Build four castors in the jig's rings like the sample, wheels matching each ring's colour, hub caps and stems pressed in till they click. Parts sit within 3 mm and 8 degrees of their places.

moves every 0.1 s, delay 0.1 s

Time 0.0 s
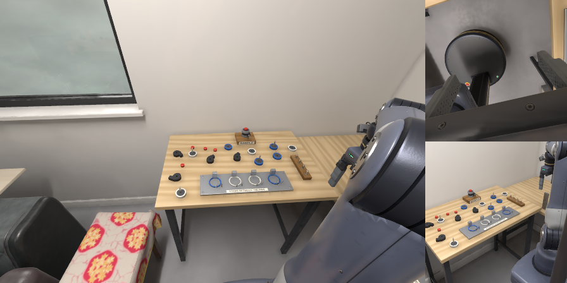C539 R603609337500600500599500512110e548533276

hold
B504499500
B513498499
B526496498
B538494498
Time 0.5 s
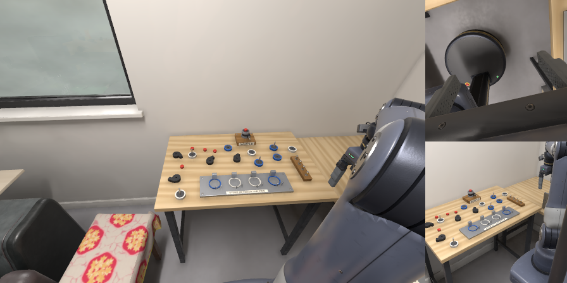C538 R603608337500600501599500512110e548533276

B547492498
B555490497
B560489496
B561489496
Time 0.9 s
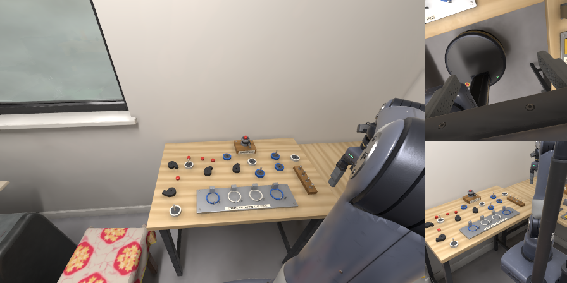C539 R603609337500600500599500512110e548533273

B560490496
B556490497
B550491497
B540493498
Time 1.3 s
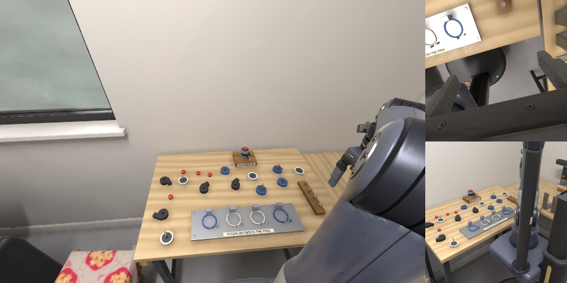C539 R604609337500600500599500512110e548533273

B530495498
B517497499
hold
hold
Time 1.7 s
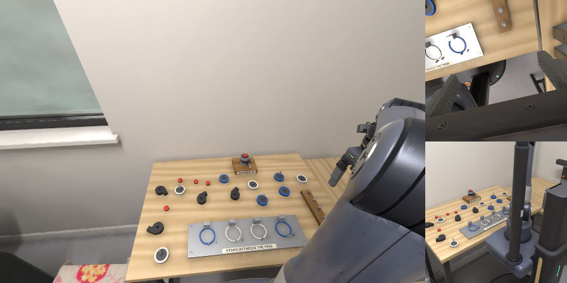C539 R603609337500600500599500512110e548533275

hold
hold
hold
hold
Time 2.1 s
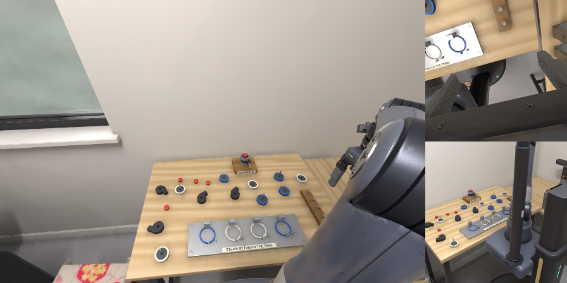C539 R603609337500600500599500512110e548533276

hold
R500503500
R500508500e500509500
R500515500e500517500
R500521499e500521500
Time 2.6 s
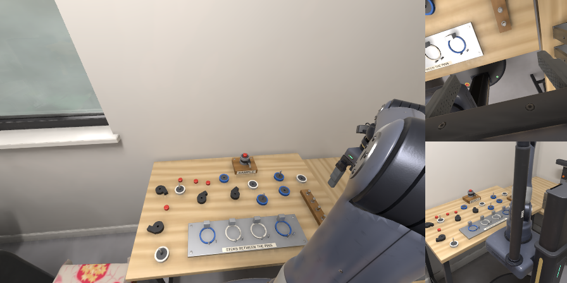C539 R604609337500600500599500512110e549533276

R500525499e500521500
R500525500e500521500
R499522500e500521500
R499519500e500520500
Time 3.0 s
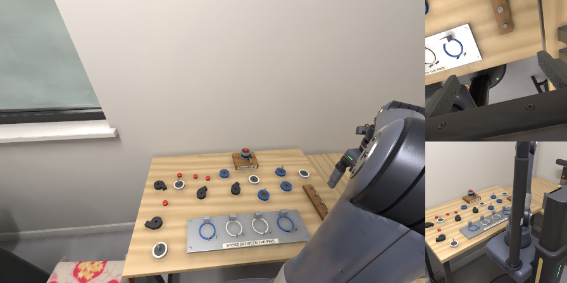C539 R604610337500600500599500512110e549533277

R500519500e500520500
R500519500e500520500
R500520499e500520500
R500520499e500520500
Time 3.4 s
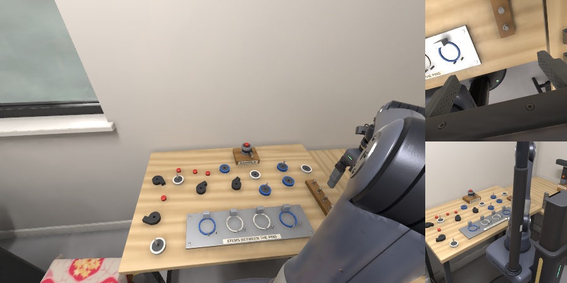C539 R603610337500600500599500512110e549533277

R500519500e500520500
R500519500e500520500
R500516500e499520499
R500509500e499516499
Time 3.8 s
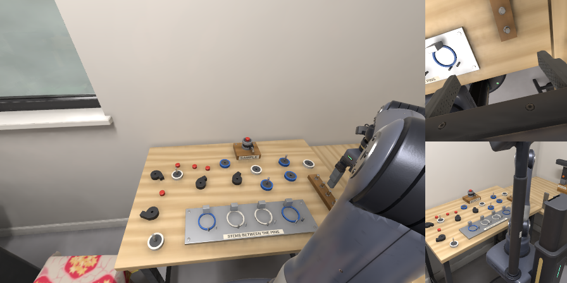C539 R603610337500600500599500512110e549533276

hold
hold
hold
hold
